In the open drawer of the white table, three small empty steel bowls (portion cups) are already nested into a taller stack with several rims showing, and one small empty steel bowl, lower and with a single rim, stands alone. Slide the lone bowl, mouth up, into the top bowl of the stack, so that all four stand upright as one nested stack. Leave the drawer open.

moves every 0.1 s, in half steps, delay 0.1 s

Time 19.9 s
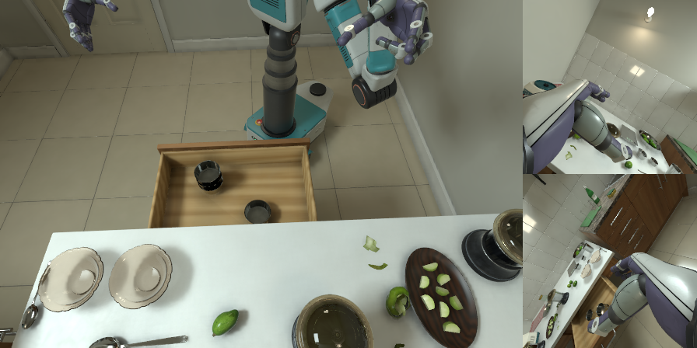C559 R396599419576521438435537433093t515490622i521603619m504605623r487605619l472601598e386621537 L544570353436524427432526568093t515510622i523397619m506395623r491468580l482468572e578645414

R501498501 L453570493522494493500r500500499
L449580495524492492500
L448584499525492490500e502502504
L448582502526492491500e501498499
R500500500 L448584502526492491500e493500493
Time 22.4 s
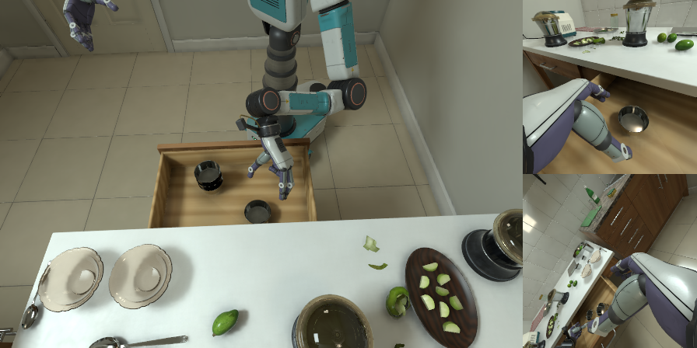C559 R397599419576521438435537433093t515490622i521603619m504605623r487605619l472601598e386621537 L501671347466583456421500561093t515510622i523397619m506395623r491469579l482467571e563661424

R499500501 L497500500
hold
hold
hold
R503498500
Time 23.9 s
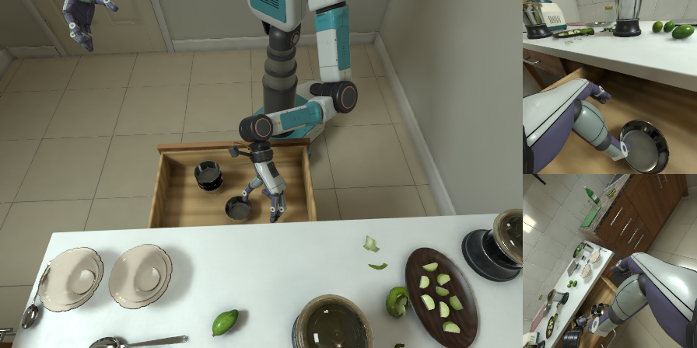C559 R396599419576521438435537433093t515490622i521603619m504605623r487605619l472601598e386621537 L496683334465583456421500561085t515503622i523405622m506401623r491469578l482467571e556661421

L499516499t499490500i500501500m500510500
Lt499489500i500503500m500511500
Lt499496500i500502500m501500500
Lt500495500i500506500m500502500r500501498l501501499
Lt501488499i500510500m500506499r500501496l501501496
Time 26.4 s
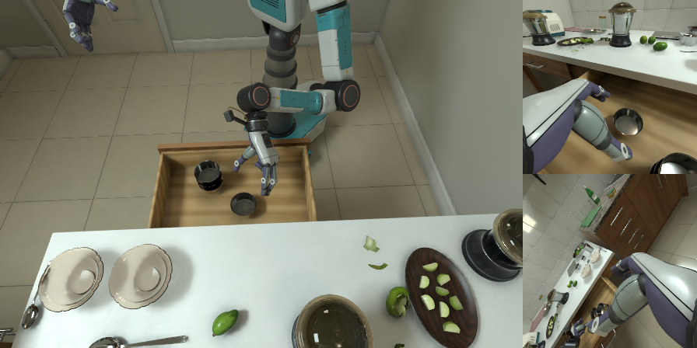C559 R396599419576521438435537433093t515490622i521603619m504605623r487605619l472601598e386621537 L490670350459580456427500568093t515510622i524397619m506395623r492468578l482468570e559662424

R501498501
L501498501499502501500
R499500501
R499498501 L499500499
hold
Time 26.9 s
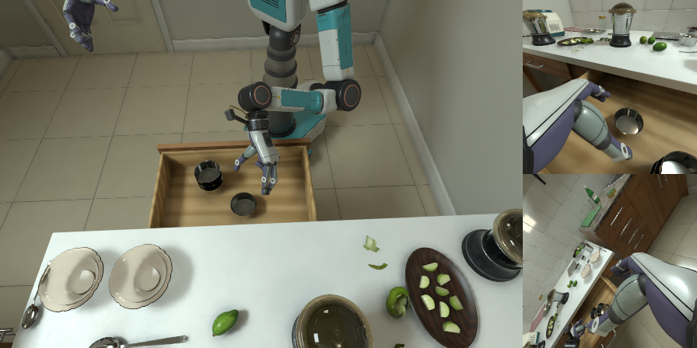C559 R396599419576521438435537433093t515490622i521603619m504605623r487605619l472601598e386621537 L490670351459580456427500568093t515510622i524397619m506395623r492468578l482468570e560662425

R500500500
L500498500
L500502497t500498500i500502501m500502500
L496514486t500495500i500504502m500505500
L491528474500498500500
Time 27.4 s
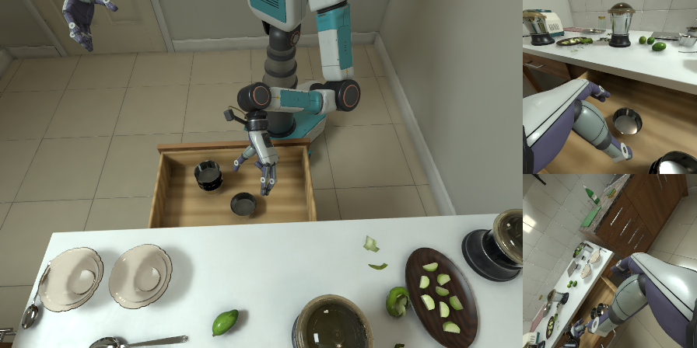C559 R396599419576521438435537433093t515490622i521603619m504605623r487605619l472601598e386621537 L490670350459580456427500568093t515510622i524397619m506395623r492468578l482468570e559662424

L486538461t500496500i500503501m500504500e482498490
L483546458t500497500r500501499e481496488
L487546467t500489501i500506501m500506500r500501496l501500498
L490542481t500499500i500502501m500502500r500501500l500500501
L494536489t500497499i500504501m500505500l500500501
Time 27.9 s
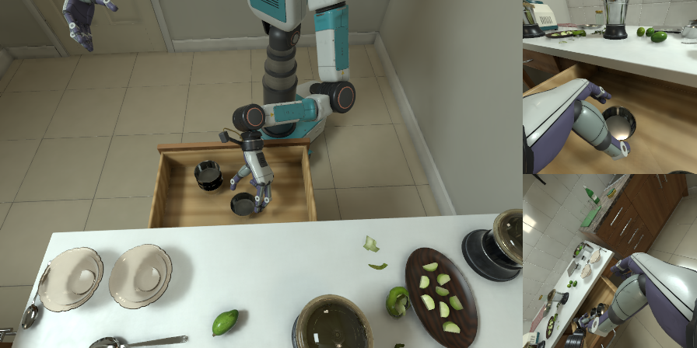C559 R396599419576521438435537433093t515490622i521603619m504605623r487605619l472601598e386621537 L486681341459580456426500568084t515502623i524403621m506402623r492469578l482468570e555662423

L497528495t500497499i500505501m500506500r500500501
L499514499t500492500i500509502m500510500
Lt500490500i500510501m500511500
Lt500496500i500503500m500505500
L501500501t500502500i500501500m500504500
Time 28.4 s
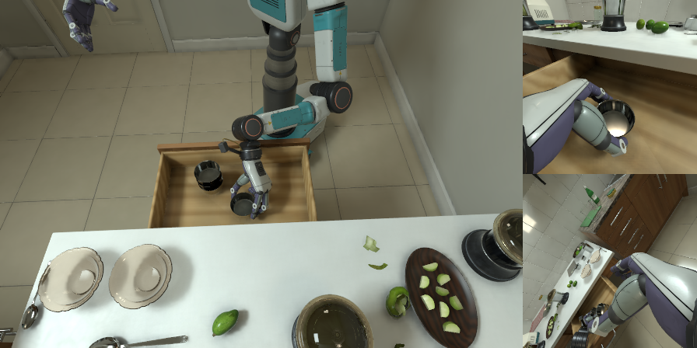C559 R396599419576521438435537433093t515490622i521603619m504605623r487605619l472601598e386621537 L485687339459580456427500568069t515496622i524411623m506413623r492469578l482468570e553663424

Lt500493500i499505500r500500498l501500499
L500500500t501484499i499509501m500507499r500501496l502501497
L501484499t501476498i499511501m500509498r500501496l502501496
L503462500t501478498m500510498r500501496l502501496
R501498501 L500436500t501477497i499515500m500513498r500501496l502501496e500488479
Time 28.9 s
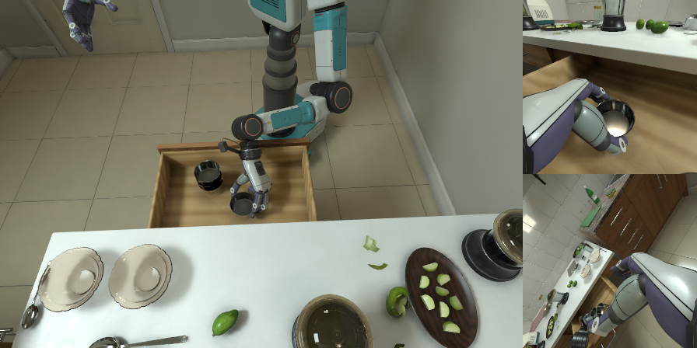C559 R396599419576521438435537433093t515490622i521603619m504605623r487605619l472601598e386621537 L485686339459580456427500568066t515495622i524412623m506415623r492470575l483469568e553663424

L500420500r500501496l501501496e497482473
L498414506i499514500r500501496l501501496e491482474
L491412513m500512498r500501496l501500497e483484474
R500500503 L475432534r500501496l501500497e472494483
L460460560r500501496e463506499
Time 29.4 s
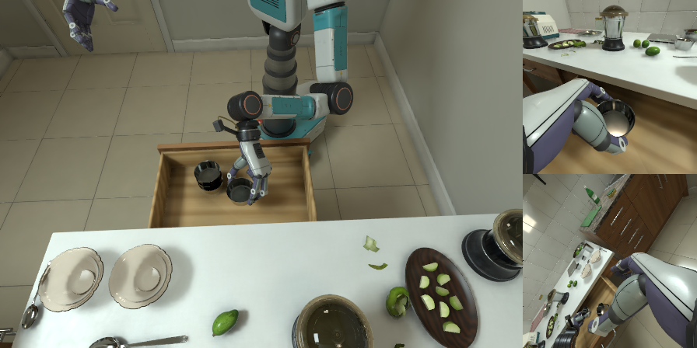C559 R396599419576521438435537433093t515490622i521603619m504605623r487605619l472601598e386621537 L484665341459580456426500568065t515495622i524413623m506416623r492471570l484470561e551659417

L453482571e462514512
L456494565r500500496l500499499e464514516
R500498500 L467500549e474510514
L482502529
L491502513r500500497l500499499
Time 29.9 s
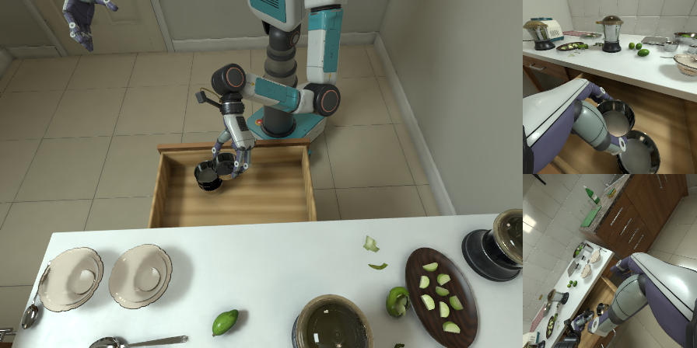C559 R396599420576521438435537433093t515490622i521603619m504605623r487605619l472601598e386621537 L473660357459580456426500568065t515495622i524413623m506416623r492472566l483470558e542662420

L498502506
L500500503
hold
L500498500
hold
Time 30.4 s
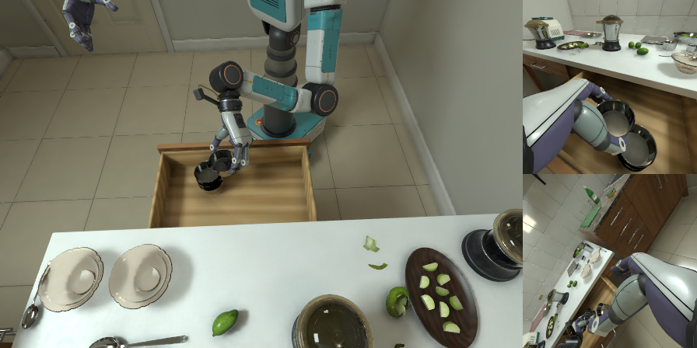C559 R396599419576521438435537433093t515490622i521603619m504605623r487605619l472601598e386621537 L472660359459580456426500568065t515495622i524413623m506416623r492472564l483469556e541662420

hold
L501498501
hold
R500500500 L500500500
R499500501 L497500500
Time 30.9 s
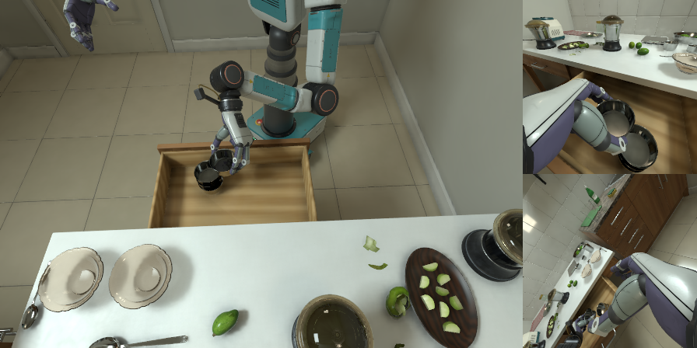C559 R397599419576521438435537433093t515490622i521603619m504605623r487605619l472601598e386621537 L473660359459580456426500568065t515495622i524413623m506416623r492472564l483469556e541662421

L487500502499500499500
L472502502
L458504502497500500500
R500498500 L449506503
R500498500 L458506502497500500500
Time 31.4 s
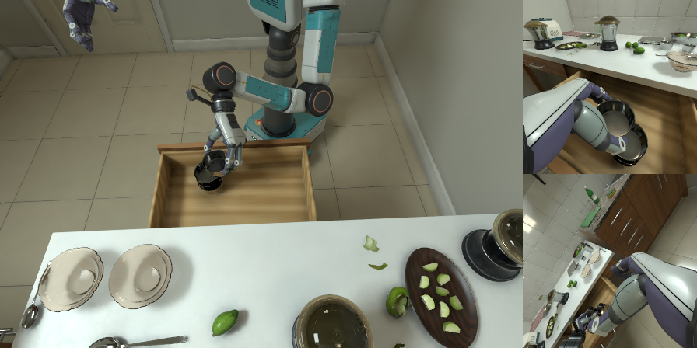C559 R396599419576521438435537433093t515490622i521603619m504605623r487605619l472601598e386621537 L466661359460580455427501568065t515495622i524413623m506416623r492472564l483469556e536662421

L470508500
L483510501499502501500
L493512502499504501500
L499512501500508500500e515500498
L500510500500512500500
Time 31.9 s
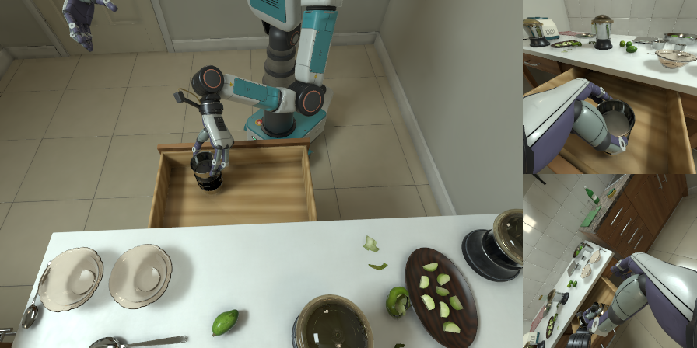C559 R396599419576521438435537433093t515490622i521603619m504605623r487605619l472601598e386621537 L459664359459579454427502569065t515495622i524413623m506416623r492472564l483469556e531663422

L501508499500514500500
L501508499500516500500
L503506497500516500500
L504506498500516500500
L503506500500516500500
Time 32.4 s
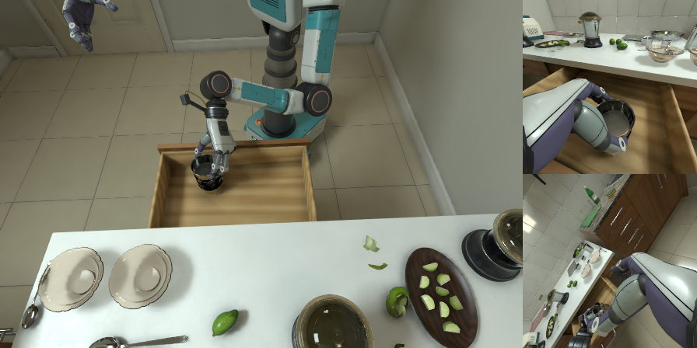C559 R396599419576521438435537433093t515490622i521603619m504605623r487605619l472601598e386621537 L458666359453579460437502578065t515495622i524413623m506416623r492472564l483469556e537663421

R501498501 L501508501500514500500t499477497i498513500
L500506500500508500500
L500504500
hold
hold
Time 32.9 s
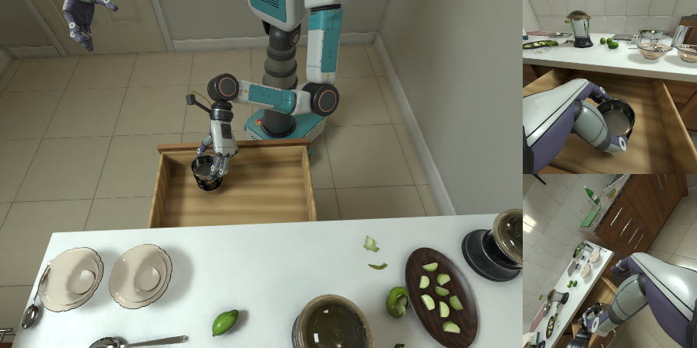C559 R396599420576521438435537433093t515490622i521603619m504605623r487605619l472601598e386621537 L459667359449579465445502584065t516494622i524413623m506416623r492472564l483469556e542662421

L500502500t498478497m501511498
Lt499490499i499506500m500505499
L499502501t501500500i500499500m499500500r500500501
Lt500501500m500499500r500500501
L500502500r500500499
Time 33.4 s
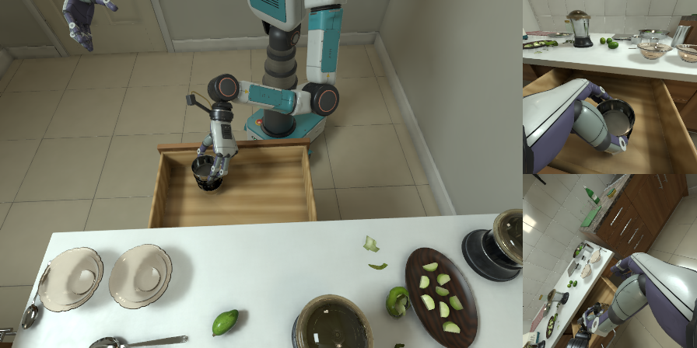C559 R396599419576521438435537433093t515490622i521603619m504605623r487605619l472601598e386621537 L459668359449579465446502584066t516495622i524412622m506415623r492472564l483469556e542662421

Lt499501500i500501500m500499500r500500499
Lt500502500i499500500m500499500
Lt500505500i499496500m500494500r500500501l500500501
Lt499506499i499493499m500492500r500500505l500501505
Lt499503500r499499509l500500509
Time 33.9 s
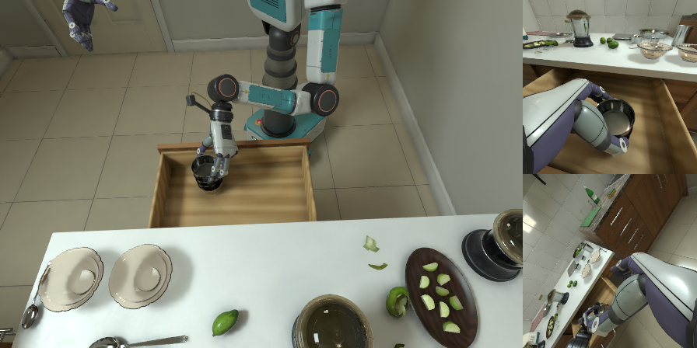C559 R396599419576521438435537433093t515490622i521603619m504605623r487605619l472601598e386621537 L459668359449579465445502584072t516498623i524408622m506412623r493472565l483469557e542663421

Lt499499499i500498499r499499506l500500508
L500488500t500501500i500498499m501496500r499499505l500499507
L501472501t500505500i500496499m501493500r500499503l500499505
L506454502t500509500i500493498m500490500r500499503l500498505e499488483
L512442508499500501500t500508500m500492500r500499502l500499502e502486480
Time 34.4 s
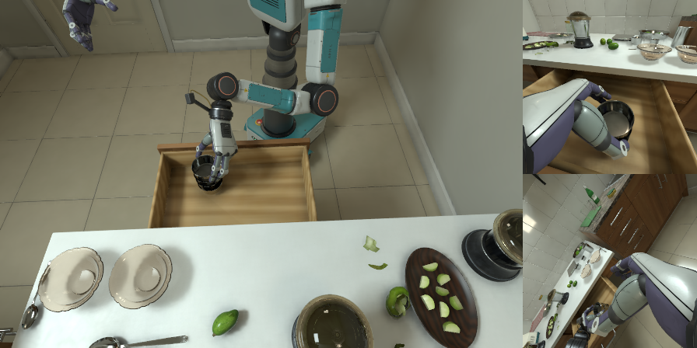C559 R396599420576521438435537433093t515490622i521603619m504605623r487605619l472601598e386621537 L459665359449579465445502584085t515502622i524402621m506403623r492470575l482469567e541662420

L527438518498500506500r499499502l500499502
L544438529498500509500l500500502
L554440535496500510500
L553446537495500509500
L543454530496500507500e534496501
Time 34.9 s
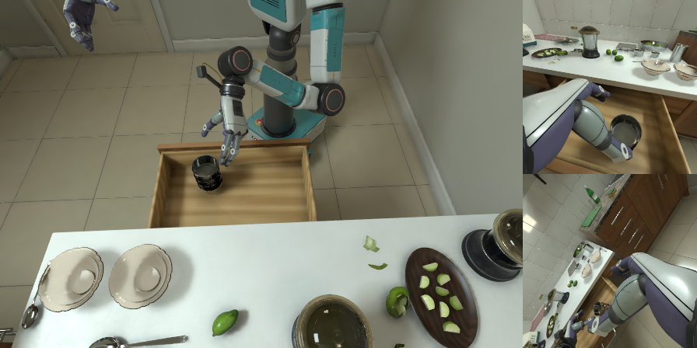C559 R397599420576521438435537433093t515490622i521603619m504605623r487605619l472601598e386621537 L468649365445575463445501584093t515510622i524397619m506395623r491469579l482468570e547661418

L533464524498500506500e527494497
L521478513499500504500e516498501
L509492505e506502500
Le501502499
R503498500 L503498500
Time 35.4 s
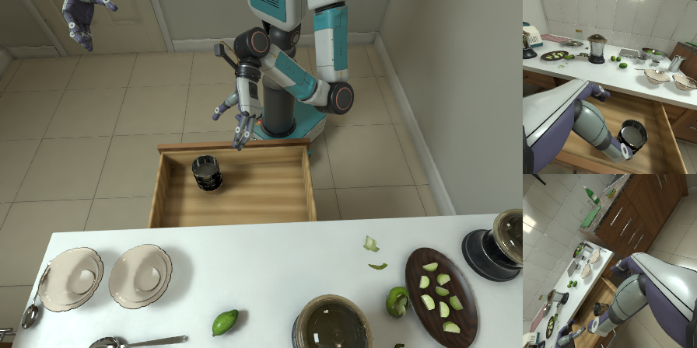C559 R396599420576521438435537433093t515490622i521603619m504605623r487605619l472601598e386621537 L475641370441571462445500584093t515510622i524397619m506395623r491469579l482468570e552660418

R503498500
hold
L500500500
L499500501
L496500502
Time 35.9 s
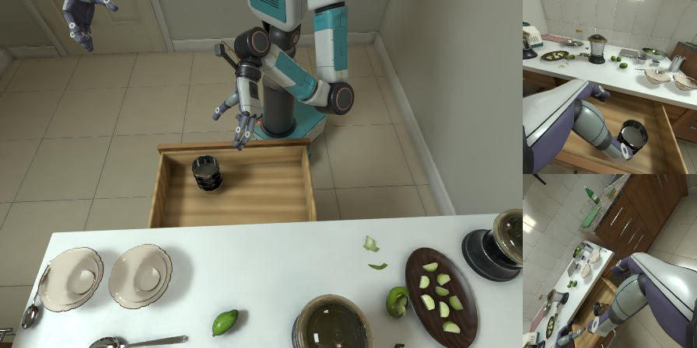C559 R396599419576521438435537433093t515490622i521603619m504605623r487605619l472601598e386621537 L476641370441571461445500584093t515510622i524397619m506395623r491469579l482468570e553660418

hold
hold
hold
hold
R501498501 L501498501
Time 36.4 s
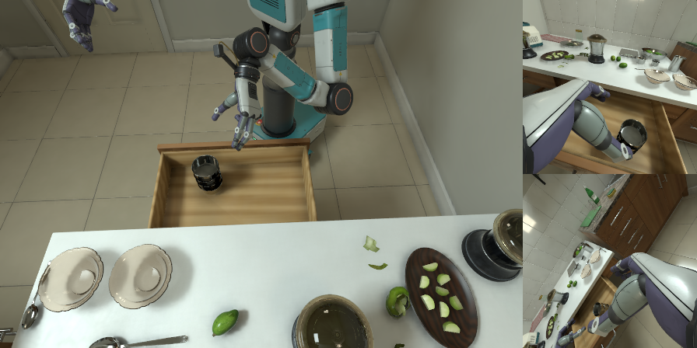C559 R396599419576521438435537433093t515490622i521603619m504605623r487605619l472601598e386621537 L475641370441571462445500584093t515510622i524397619m506395623r491469579l482468570e552660418

hold
hold
hold
hold
hold
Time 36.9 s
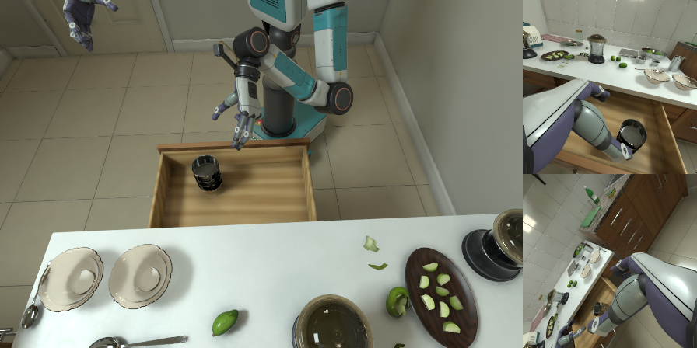C559 R396599420576521438435537433093t515490622i521603619m504605623r487605619l472601598e386621537 L475641370441571462445500584093t515510622i524397619m506395623r491469579l482468570e552660418

hold
hold
hold
hold
hold
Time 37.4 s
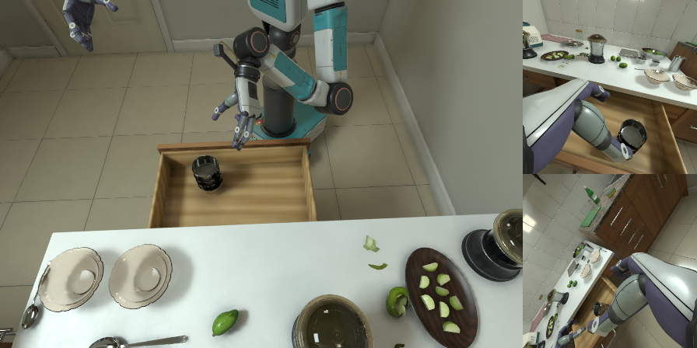C559 R396599419576521438435537433093t515490622i521603619m504605623r487605619l472601598e386621537 L475641370441571461445500584093t515510622i524397619m506395623r491469579l482468570e552660418

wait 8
R501498501
L500500500
R499500501 L499500501
hold
L499498499
hold
R501498501
L503500503
done
